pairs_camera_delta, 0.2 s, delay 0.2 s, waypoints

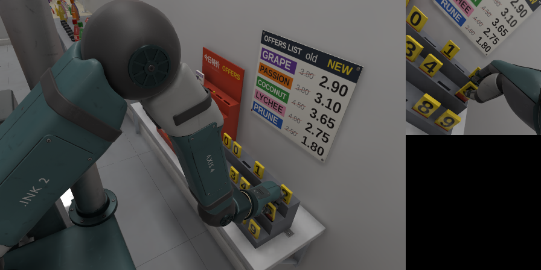R 178 192 702, 34 60 72, 78 -61 14, 4, tips 15 37 124, 24 56 125, 7 56 125. Base. Camera 688, 2 -80 -60

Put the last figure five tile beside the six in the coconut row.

position x=-7 y=-46 z=-31 rotation rx=+0.2 ry=-0.1 rz=+0.5 grip=-4 thumb thumb_x=+1 thumb_y=+10 thumb_z=-3 index index_x=-1 index_y=-5 index_z=-2 middle middle_x=+0 middle_y=-4 middle_z=-2 | base forward=+0 left=+0 turn_left=+0.0
